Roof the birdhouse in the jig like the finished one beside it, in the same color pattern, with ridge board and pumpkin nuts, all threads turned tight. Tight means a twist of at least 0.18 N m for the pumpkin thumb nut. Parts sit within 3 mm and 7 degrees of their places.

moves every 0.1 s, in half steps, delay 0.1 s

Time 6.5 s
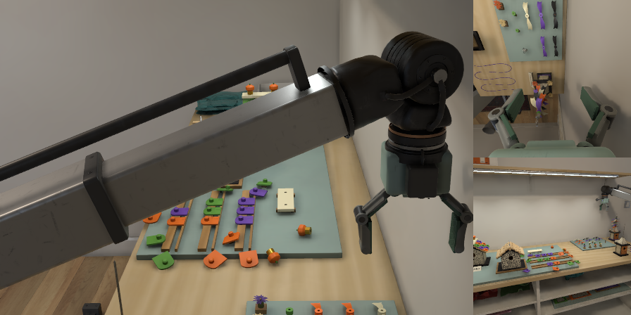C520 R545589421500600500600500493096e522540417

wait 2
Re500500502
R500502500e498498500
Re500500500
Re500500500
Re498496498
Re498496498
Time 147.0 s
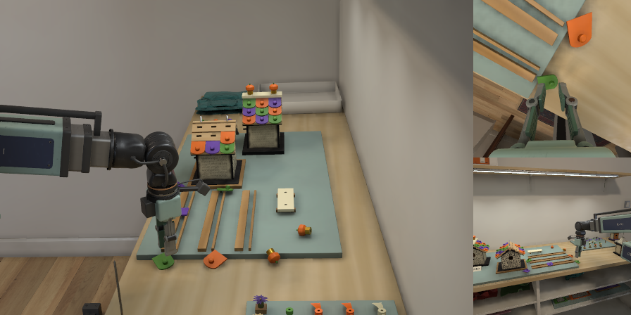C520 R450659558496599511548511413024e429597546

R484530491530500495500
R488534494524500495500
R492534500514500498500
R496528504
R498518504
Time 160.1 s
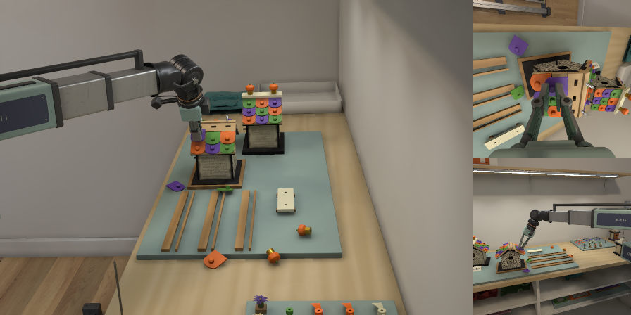C520 R464630661504587549508451587011e443580617

R500512506
R500512506
R500510506
R500510504
R500508504
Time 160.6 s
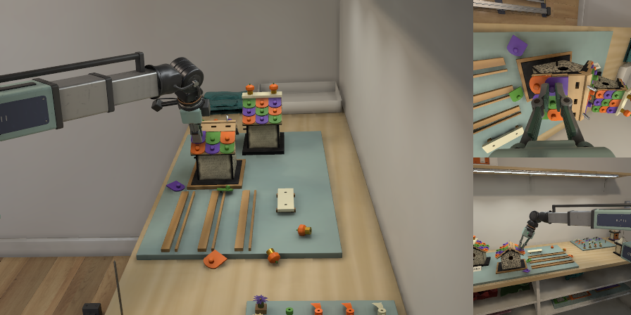C520 R464632663504587549508451587011e443581618

hold
R500504502
R500502502
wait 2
R500502502500500500510
R500502502500500500506
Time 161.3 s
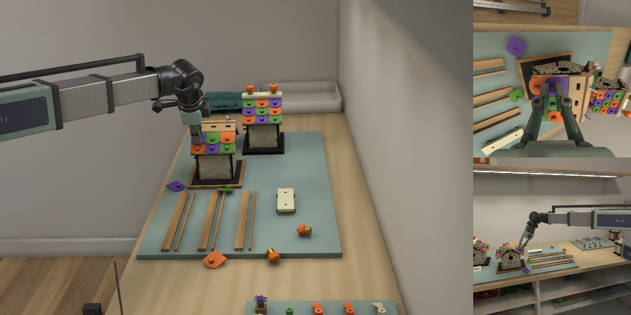C520 R464633663504587549508451587011e443582618

hold
hold
R500492494
R500478486500502500500
R495464480500512506500
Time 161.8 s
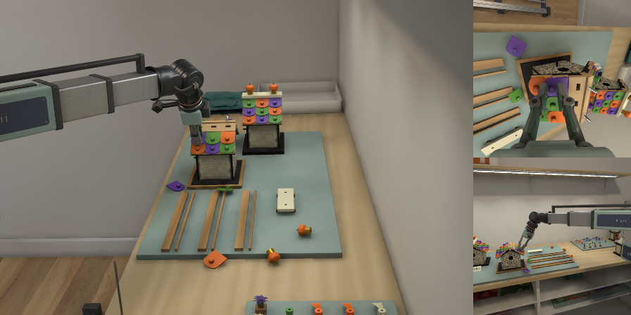C520 R464632663504587549508451587017e443582618

R491456478498530514500
R487456480499550524507
R483458485499564530500
R482460487501572534500
R480460487501576534500
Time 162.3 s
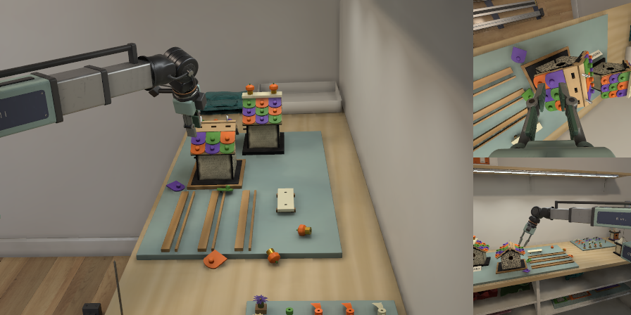C520 R462624659506588548537454581024e440575615

R475462483501578534500
R467470473501578534500
R463490469503578534500
R465516469505580534500
R469540475505580532500
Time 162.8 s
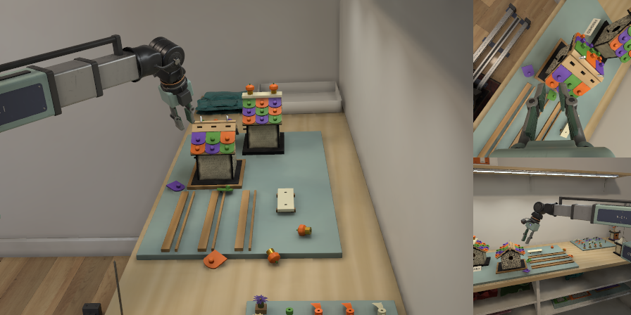C520 R456618654510589544582468547024e433569613

R477556481505580532500
R482562487505580532500
R484564491507580532500
R486564495507580530500
R488564498509580530500
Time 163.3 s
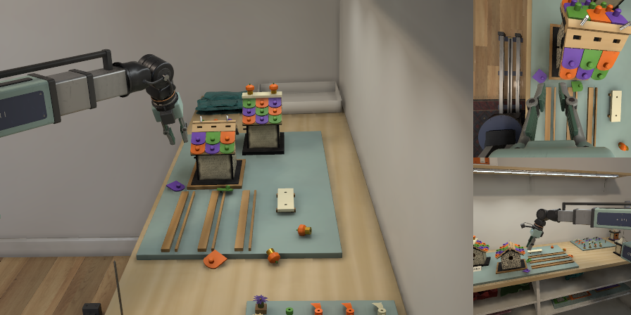C520 R452630651514590541599488493024e426577610

R490564500509580528500
R490564502509580528500
R492562506509578528500
R494560508511576528500
R496558512511570524500
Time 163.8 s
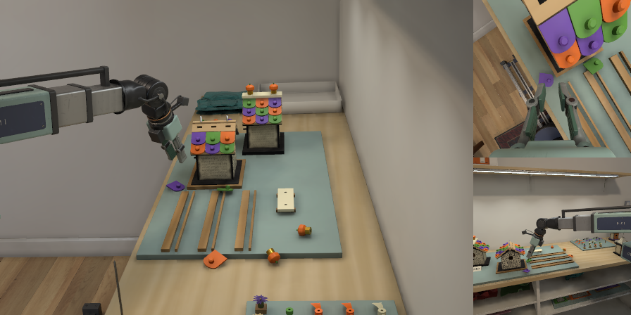C520 R450642651519591538581508441024e422587612

R497556514509560520500
R498550514506546514500
R502544514504528510500
R504532510
R502520506502506502500
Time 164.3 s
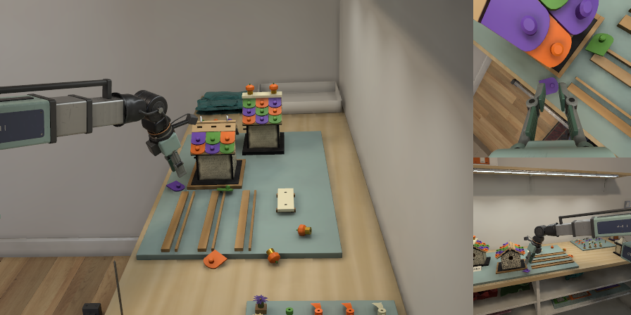C520 R449653654521591536554520418024e421596615

hold
hold
hold
R496508500
R492520500
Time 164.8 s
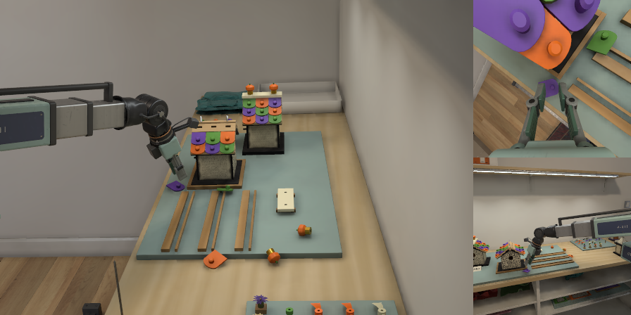C520 R450655655521591536553521417024e421599616

R492534504
R496542508
R500538510
R502530510
hold
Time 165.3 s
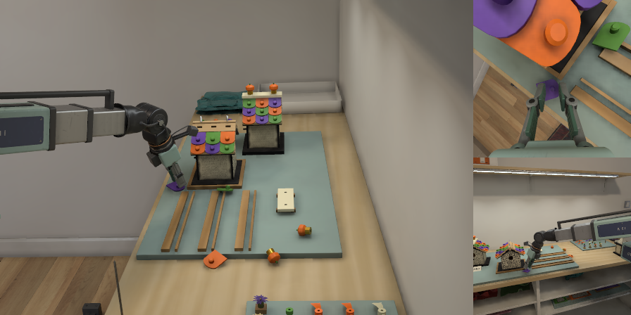C520 R449661656521591536553521418024e420604617

hold
hold
R500500500498500500476
hold
hold
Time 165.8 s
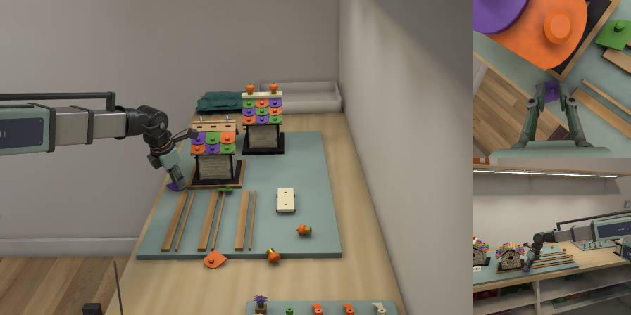C520 R449663656521591536553520417023e421606618

hold
hold
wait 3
R500486500
R500466498502502502500
R500434492504512502500
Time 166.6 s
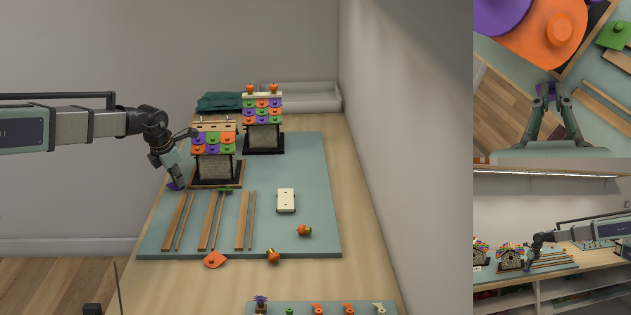C520 R449662656521591535553520417011e421605618

R499406484506524504500
R507378478508540506500
R517362475512552508500
R539358481516562507500
R564364494520568507500
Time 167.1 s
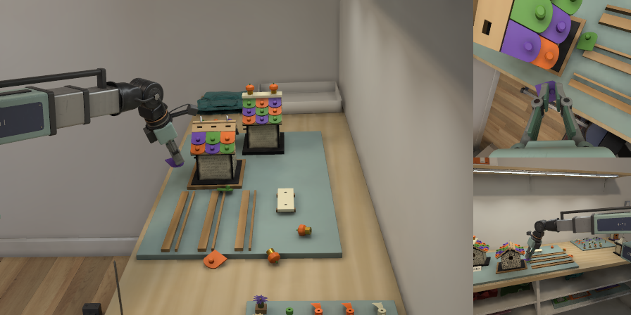C520 R450640653526590535532526409011e419589615

R595390515522570507500
R617420536524568505500
R630452549524562505500
R628476555522556503500
R612492550518548503500
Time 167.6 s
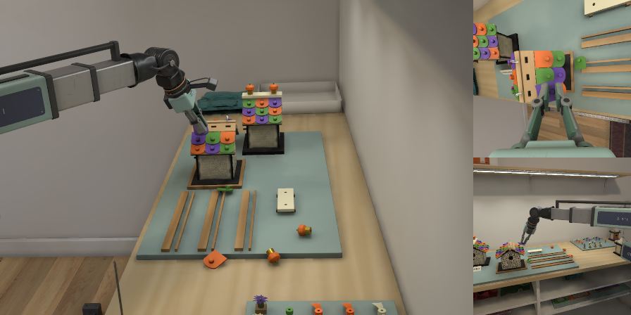C520 R470622658537586534487541410011e430574619

R590504541516538501500
R557514532510524502500
R529518523506512500500
R510516514
hold
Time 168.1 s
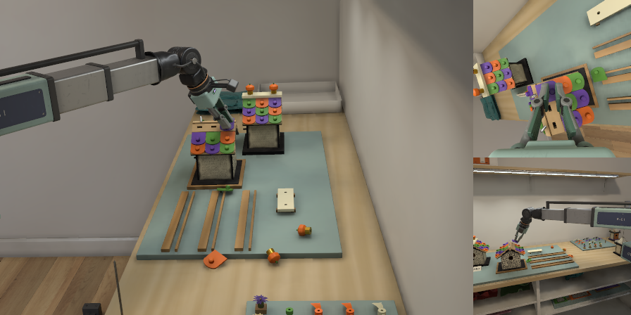C520 R485623665543584533468548418011e442575628

hold
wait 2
R500502500
R498504500
R498508502
R500510504
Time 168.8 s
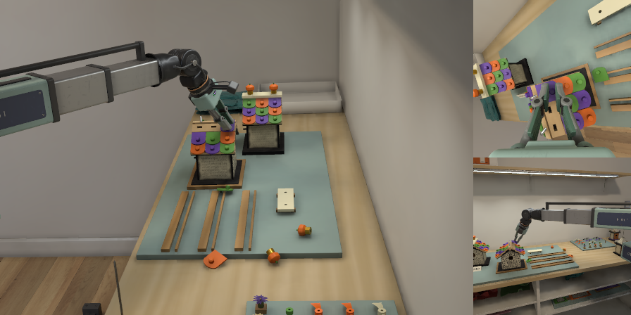C520 R485624665543584533468548418011e442577629

R500510504
R500510506
R500510506
R500510506
R500508504
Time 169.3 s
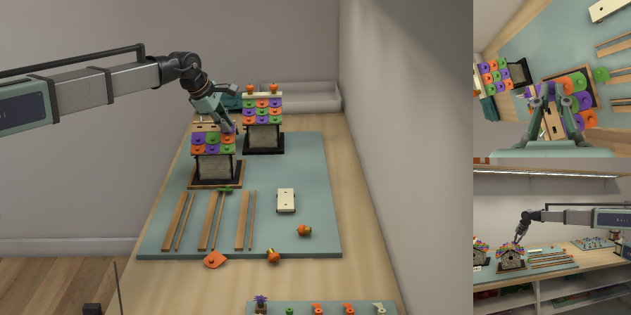C520 R485626666544584533468548418011e442578630

hold
hold
R500502502500500500510
R500502502500500500506
hold
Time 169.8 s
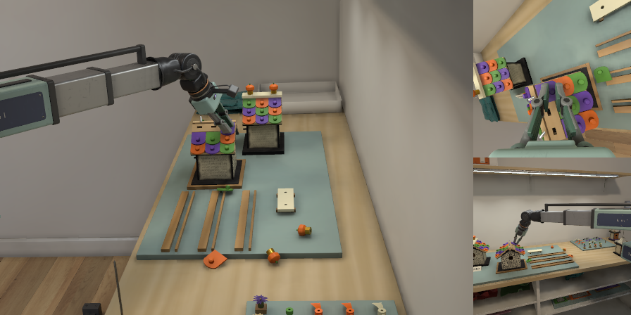C520 R485627667544584533468548418012e442579630

hold
R496492496
R490480490
R483472475496492498500
R478472455488478494500
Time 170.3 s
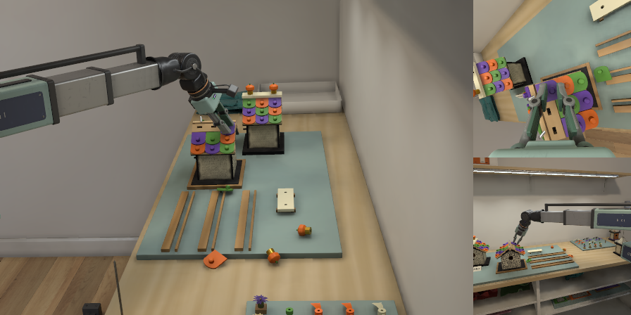C520 R484626667544584533468548418017e442578630

R478484431478460493507
R481502413472444489500
R486518400468434487500
R488526392468428487500
R490528388468426487500
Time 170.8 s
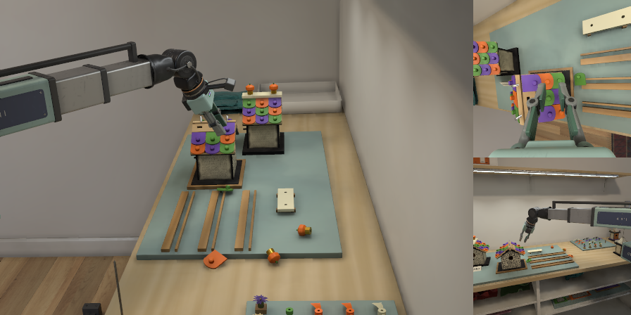C520 R480624653539586532495537407024e440575618

R488528384470426487500
R488530384470424487500
R488530386470424487500
R488532388472424489500
R488534390472424489500
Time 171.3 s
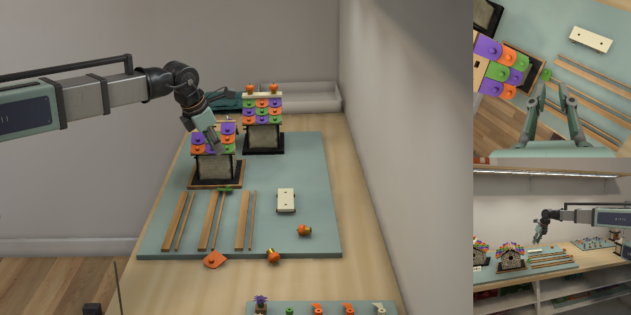C520 R478630630531590532546515412024e440578597

R488538392472424489500
R490540396474422489500
R490542398474422491500
R492544400476422493500
R493546402478422493500
